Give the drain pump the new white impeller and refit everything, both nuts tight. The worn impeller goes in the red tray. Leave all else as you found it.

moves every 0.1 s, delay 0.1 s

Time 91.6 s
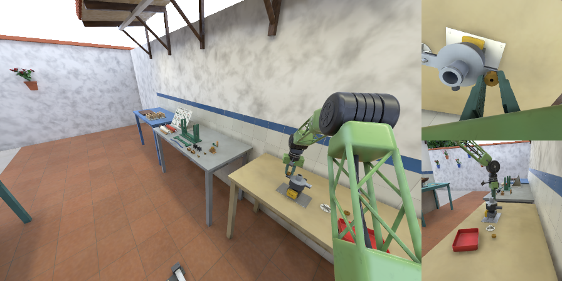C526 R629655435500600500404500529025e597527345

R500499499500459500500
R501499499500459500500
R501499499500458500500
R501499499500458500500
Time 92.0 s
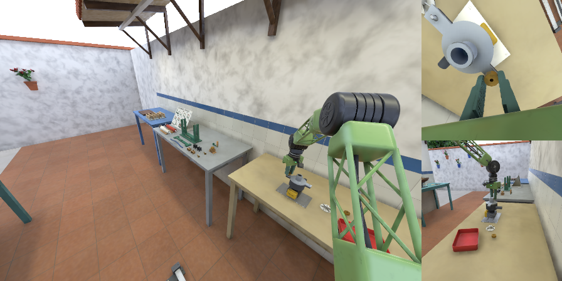C526 R629655435500600500405500469025e597527345

R501498499500459500500
R501498499500459500500
R501498499500459500500
R501498499500459500500
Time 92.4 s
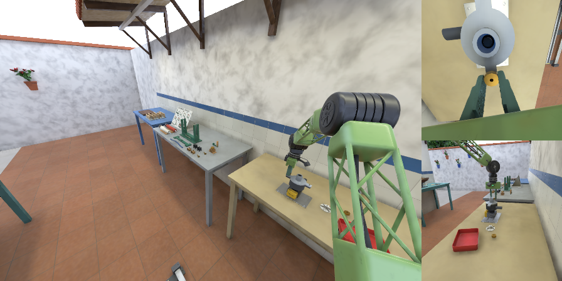C526 R628655435500600500440500420025e597527345

R501498499500458500500
R501498499500458500500
R502498499500459500500
R502498500500459500500
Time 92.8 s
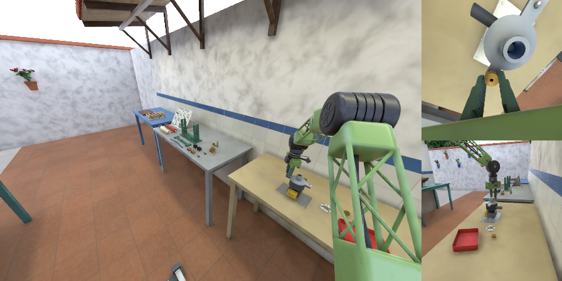C526 R628655435500600500496500400025e597527345

R502498500500459500500
R501497500500460500500
R501498500500469499500
R501499500500480499500
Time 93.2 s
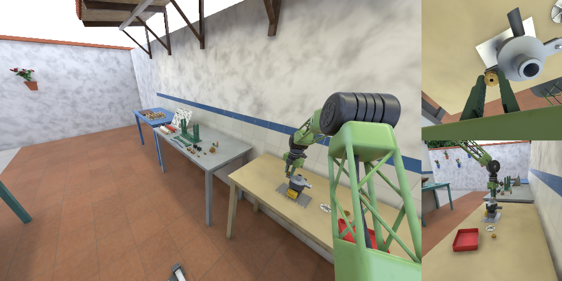C526 R628654435499600500553500415025e597527345

R500500500500490500500
hold
hold
R500496500
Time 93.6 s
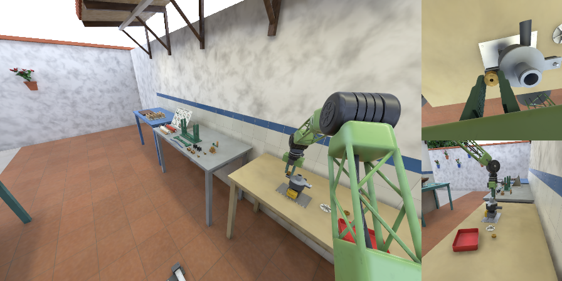C526 R629654435500600500568500427025e597527345

R500490500500500500507
R500478500
R502469499500502500500
R511471494500508500500
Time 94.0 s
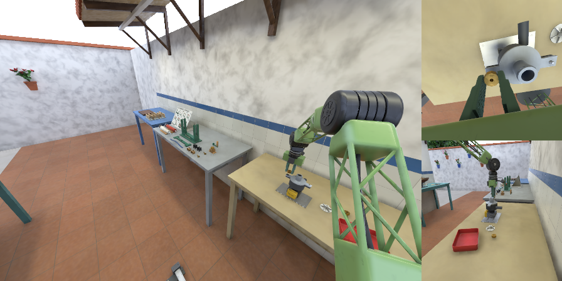C526 R629650435500600500568500427025e596525343

R522481488500515500500
R536495482500521500500
R545505476500526500500
R550514474500528500500
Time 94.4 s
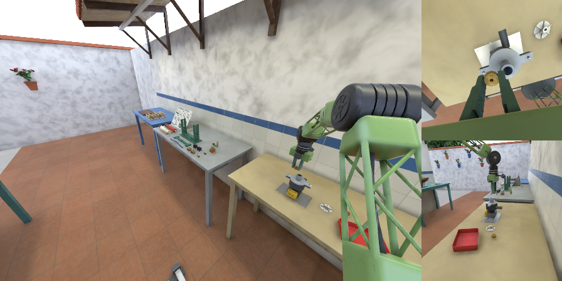C526 R637641431500600500553500415025e600521337

R549518474500528500500
R547519475500528500500
R547521475500529500500
R547523475499529500500
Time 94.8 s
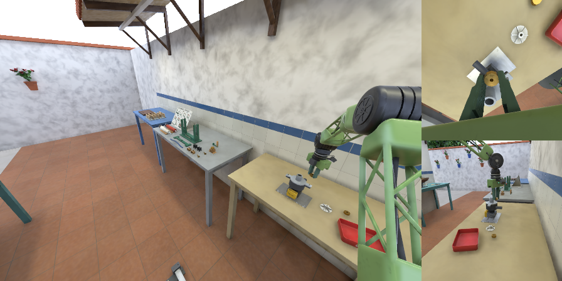C526 R658648420500600500514500401025e613523333

R547524475499528499500
R547524475500527499500
R546524475500527500500
R546526476500528500500
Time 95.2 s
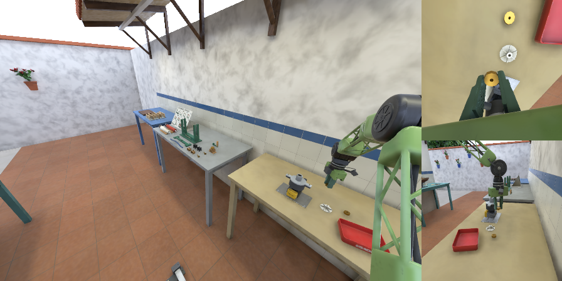C526 R678658409500600500472500404025e626528331

R545527477500528500500
R544527476500528499500
R544529476500527499500
R543529477500527500500
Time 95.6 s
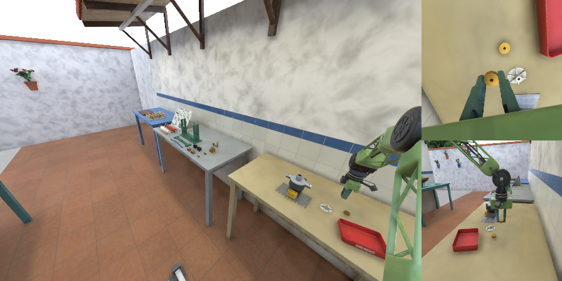C526 R697670398500600500435500424025e640535328

R542529478500526500500
R533527483500521500500
R522522488500515499500
R511517494500508499500
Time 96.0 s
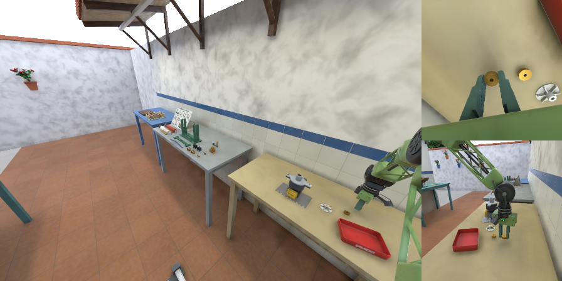C526 R714682389499600500412499452025e653544326

R504512498500503500500
R500507500
hold
hold
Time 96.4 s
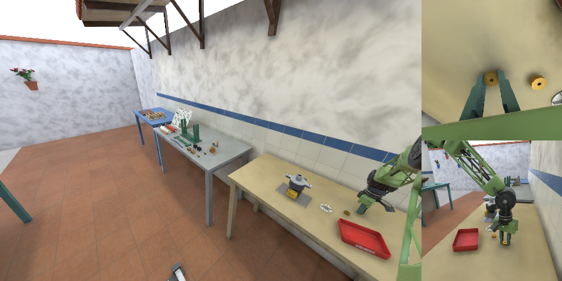C526 R717687388500600500409500459025e656548326

R500500500
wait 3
R500500500500500500513
hold
hold
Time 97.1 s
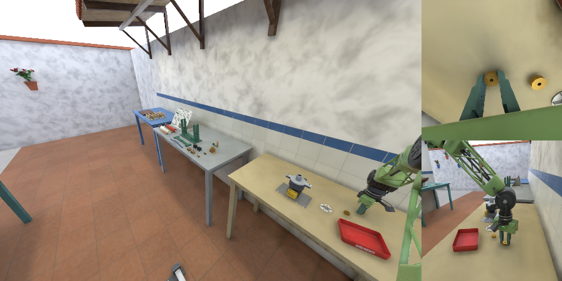C526 R717687388500600500409500459026e656548326

hold
R500497500
R500490500
R497481501500502499514
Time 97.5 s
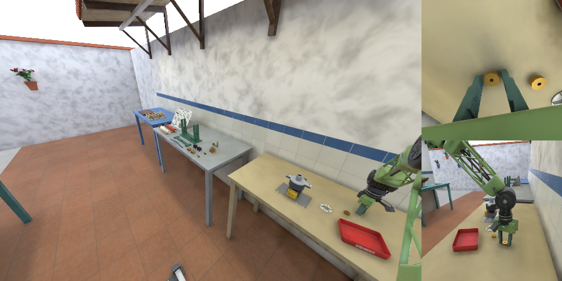C526 R717687388500600500409500459038e656547326

R488473506502506498500
R477468512504510497500
R467467516505513496500
R461467519506514496500
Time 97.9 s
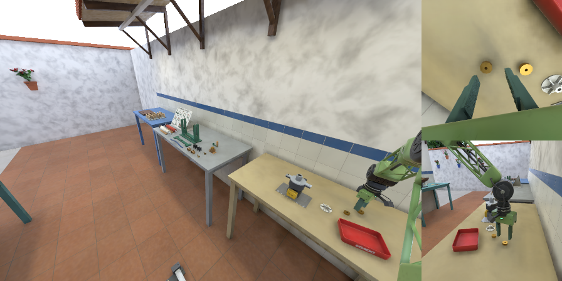C526 R712677390502600503406503466052e650539324

R457469521507514497500
R456470522508514498500
R455472522508514498500
R454473522508513499500
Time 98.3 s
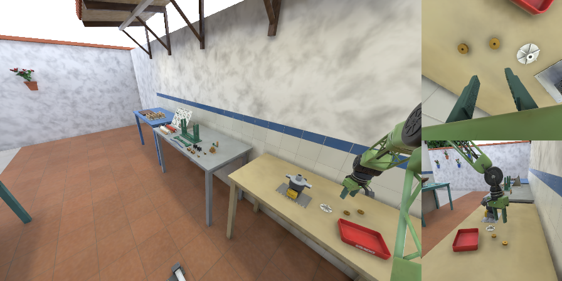C526 R695663399509599512401511488052e634526323

R454475522508512500500
R454475523508512500500
R453476523509512501500
R452477523510512501500
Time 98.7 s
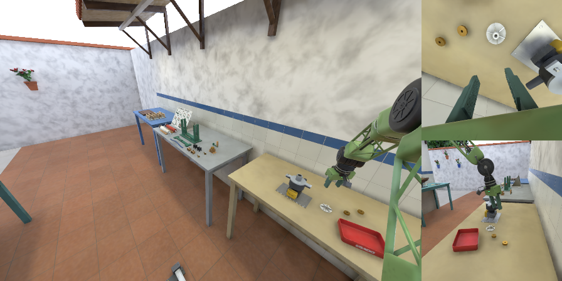C526 R675652409514597521401512508052e619516322

R452478523510512502500
R451481524509512503500
R452484524509511504500
R456490521509509504500
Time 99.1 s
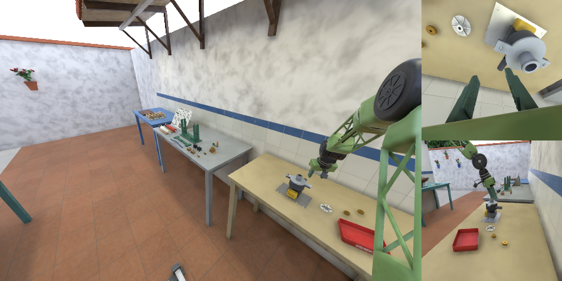C526 R655643419516593532404508527052e604509320

R468498515507507503500
R481504509504505502500
R492505505502502501500
hold
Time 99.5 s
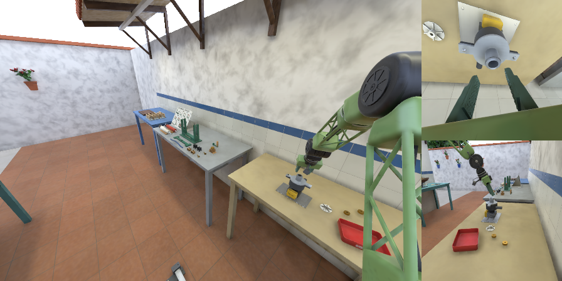C526 R641641426517591539408500538052e596507321

hold
hold
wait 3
R499500500
hold
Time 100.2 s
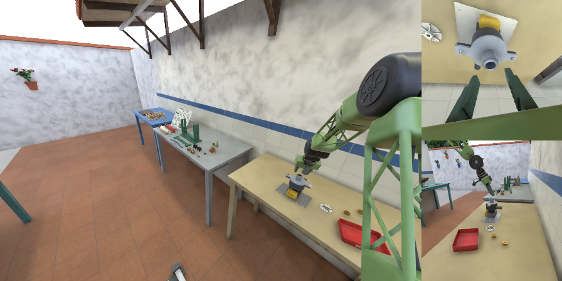C526 R640642426516590540408500538052e596507322

hold
hold
R500511500500500500494
R499521500
R499523501
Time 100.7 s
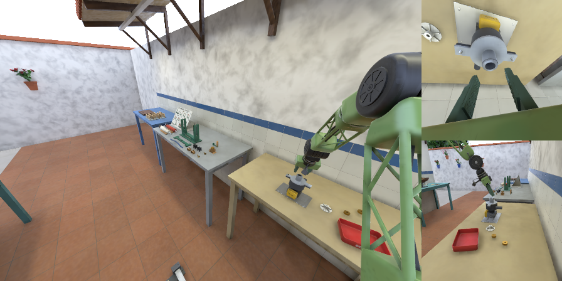C526 R640643426516590540408500538051e597508323

R499517500
R500513499
R500512500
R500507500
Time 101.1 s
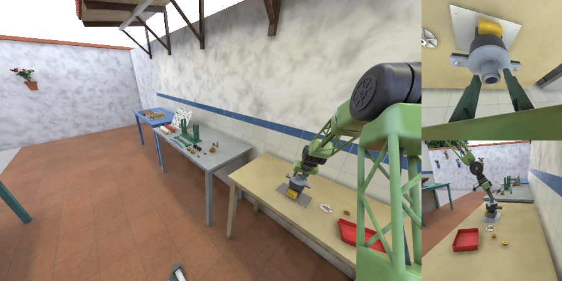C526 R639651426516590540408500538046e598511326

hold
hold
R500500500500500500481
hold
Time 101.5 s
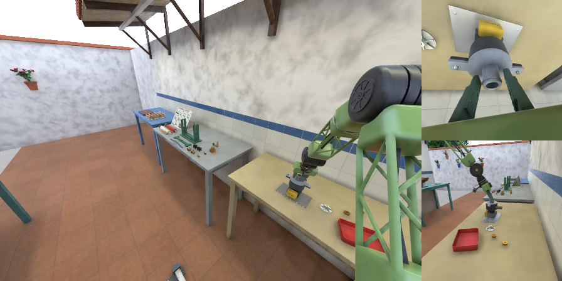C526 R640653426516590540408500538046e598512327

hold
hold
hold
hold
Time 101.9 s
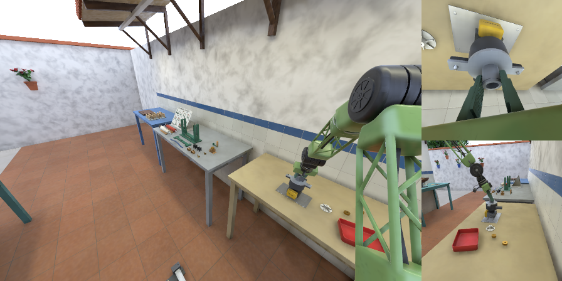C526 R640653426516590540408500538031e598512327

R500500500500500500494
hold
hold
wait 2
R500488500
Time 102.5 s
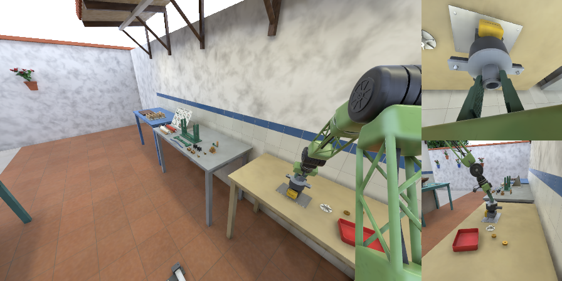C526 R640653426516590540408500538031e598512327

R502478500
R511477499500502500500
R524486499500503500500
R540495498500505500500
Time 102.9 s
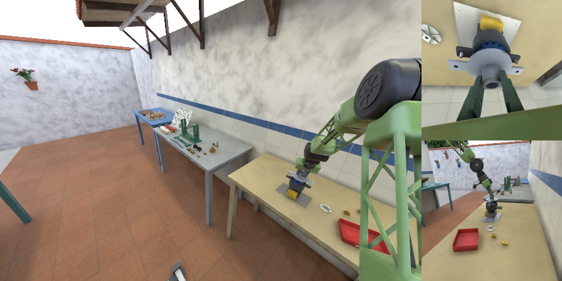C526 R643646426517590539408500540031e598509324

R551500497500506500500
R555507497500506500500
R555510497500506500500
R554516497501506499500
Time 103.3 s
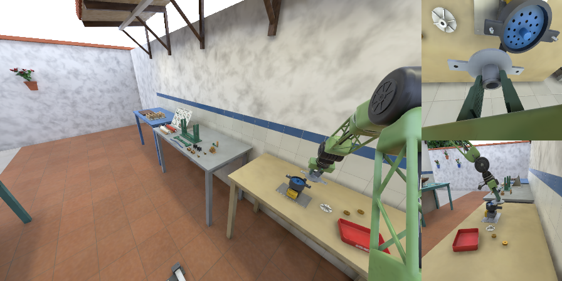C526 R664646425520590538412500547031e608513324

R552522497501506499500
R545531498500505500500
R536538499500504500500
R521547499
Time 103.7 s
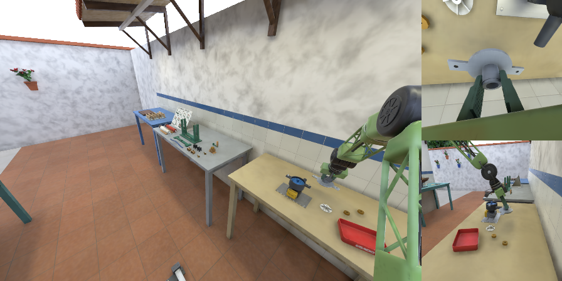C526 R684657424523590536416499554031e621522327

R507549499
R501543500
R500533500
R499521499
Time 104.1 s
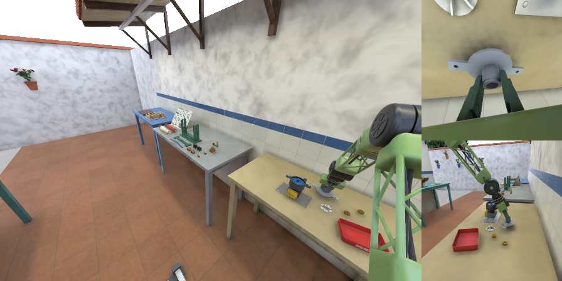C526 R688676423523590536416500555031e629533334

R499514499
hold
R500502500
hold
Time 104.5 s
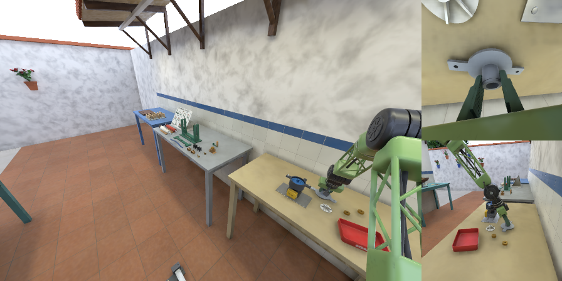C526 R688681423523590536416500555031e631537337

hold
R500500500
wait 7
R500500500500500500515
hold
hold
hold
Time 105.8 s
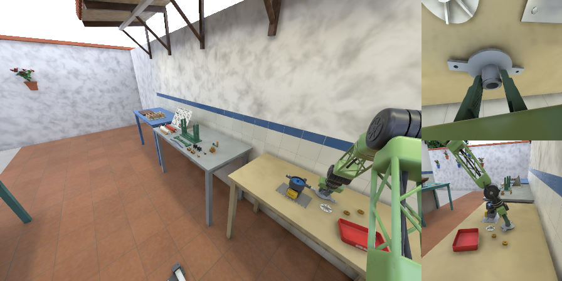C526 R688681423523590536416500555042e631537337

R500497500
R500486500
R500473501500500500487
R496463501
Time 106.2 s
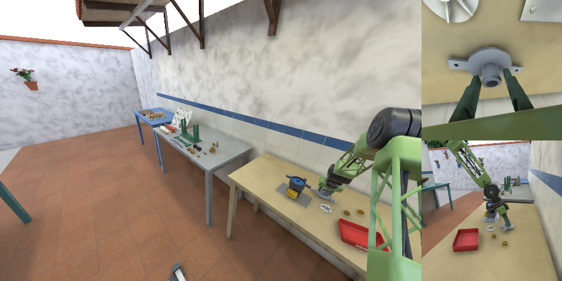C526 R688679423523590536416500555046e630536336

R489460501500499500500
R477459501500498500500
R466462502500497500500
R457470502499495500500
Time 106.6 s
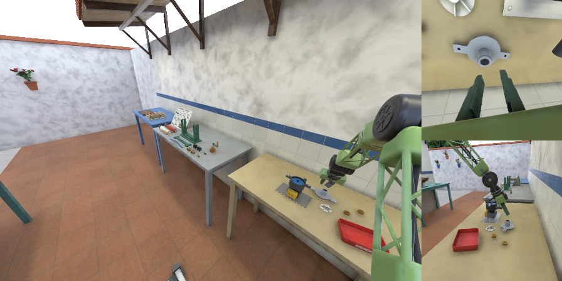C526 R683663424523590537416500554033e623525330

R452477502499494500500
R448484503500494500500
R447489503500494500500
R448493503500494500500
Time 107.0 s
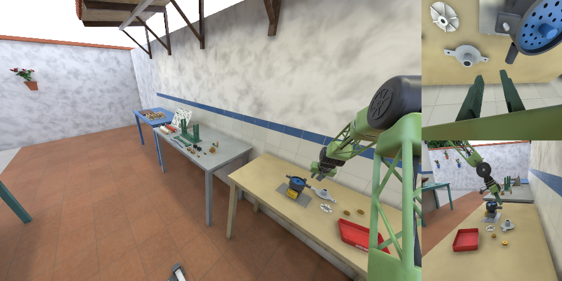C526 R663652425521590538412500547033e610516326

R451497502500494501500
R460498501500495501500
R474500501
R487501501500499500500
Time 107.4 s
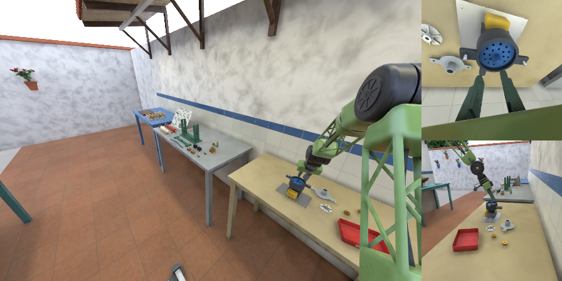C526 R643650426517590540408500540033e599511326

hold
hold
hold
hold
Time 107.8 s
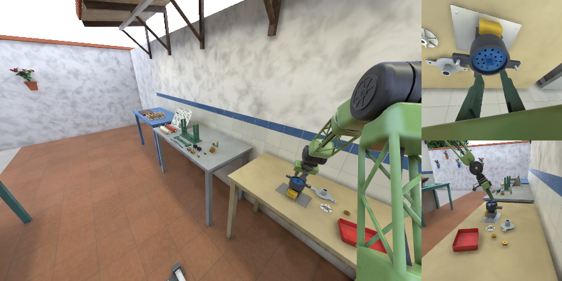C526 R640650426517590540408500539033e598511326

hold
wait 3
R500510500500500500494
R500520500
R500524501
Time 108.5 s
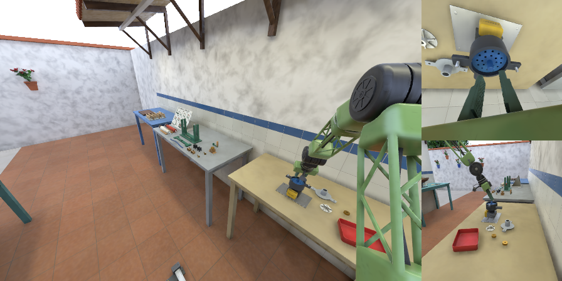C526 R640653426517590540408500539027e598511327

R500519500
R500511500
R500504500
hold
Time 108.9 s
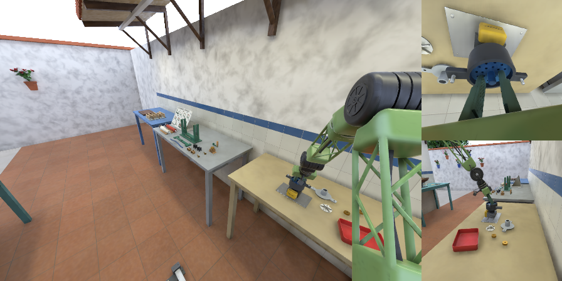C526 R640659426517590540408500539027e600515331

R500500499499499500483
hold
R500500500500500500500
hold
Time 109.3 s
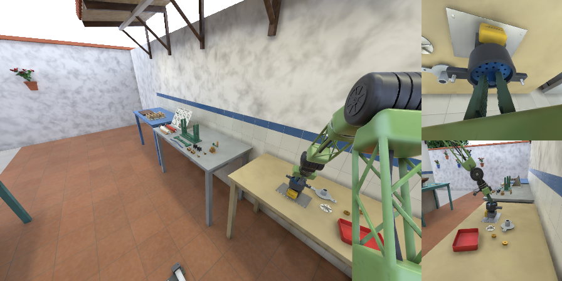C526 R640659426516590540408500538014e600515331

hold
hold
R500491500500500500497
R501481500
R508475499500501500500
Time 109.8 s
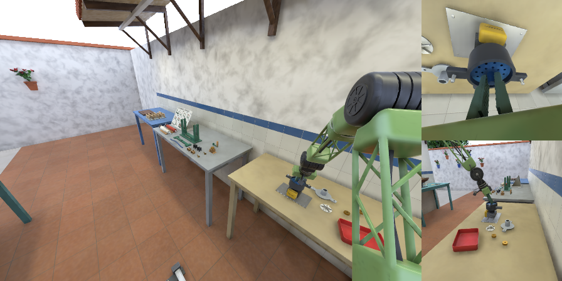C526 R640658426517590540408500538013e599514330

R518478498500502500500
R533488497500504500500
R545497495500506500500
R552507495500507500500
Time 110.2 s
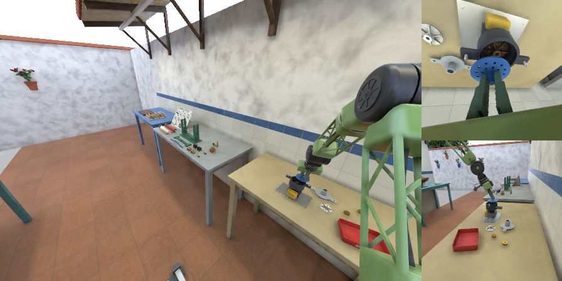C526 R647649425518590539409500541013e602511326

R553512494500506500500
R552515494500506500500
R551517494500506500500
R550519495500506499500
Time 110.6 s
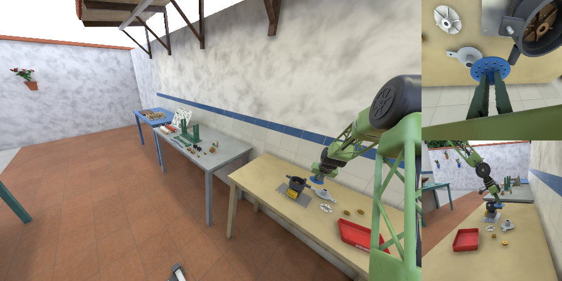C526 R669654422521590537413500549013e614517326

R550521494500506499500
R549522494500505500500
R548523494501505500500
R547525495500505500500
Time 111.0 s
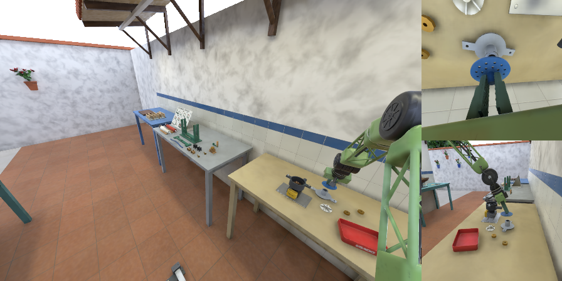C526 R690662420524591535417500556013e627526328

R546527495500505499500
R545529495500504499500
R541530495500504499500
R530527496500503500500
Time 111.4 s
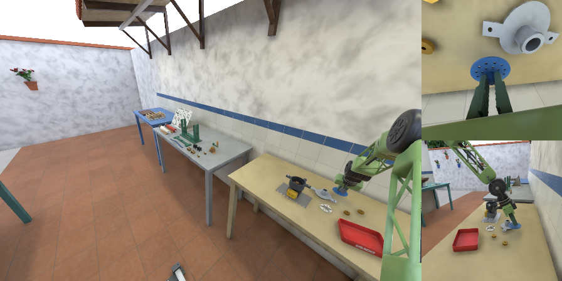C526 R710674418527590533421500562013e641538331

R518523498501502500500
R508517499
R502513500
R500507500
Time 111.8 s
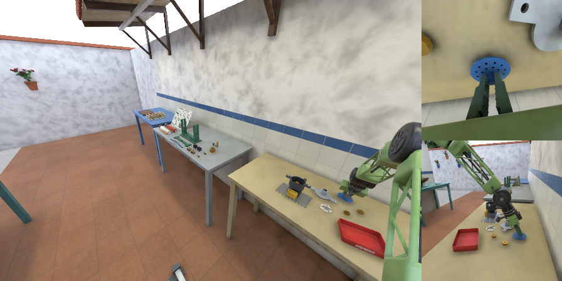C526 R719684416527590533423500564013e648547333

hold
hold
R500500500
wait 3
R500500500500500500514
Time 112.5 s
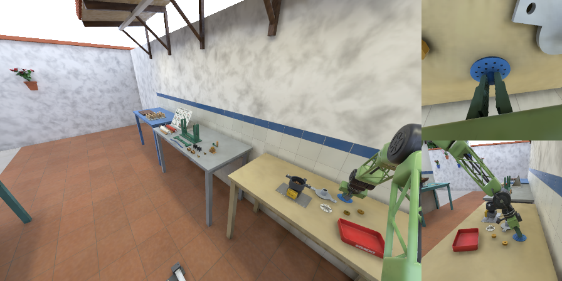C526 R719686416528590533423500564013e648547333

hold
hold
hold
hold
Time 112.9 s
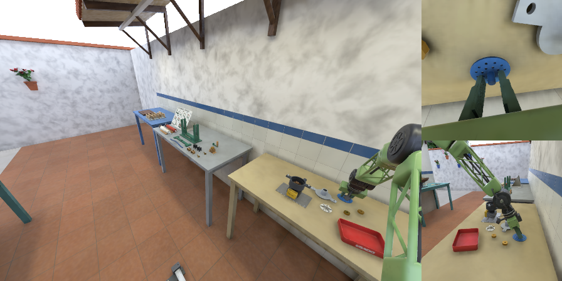C526 R719686416528590533423500564027e648547333

R500492500
R499482500499500500507
R491471501498499501500
R481465502496498503500
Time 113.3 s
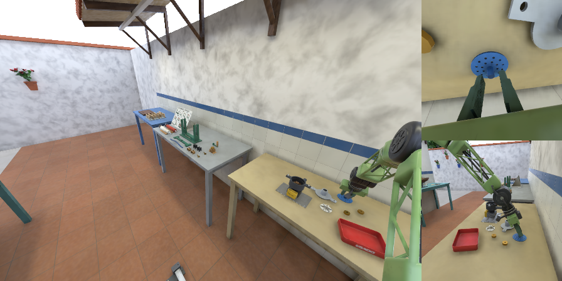C526 R719681416528590532423500564034e647545332

R467465503495497505500
R456467503494496505500
R449473504493495505500
R446476505493495505500
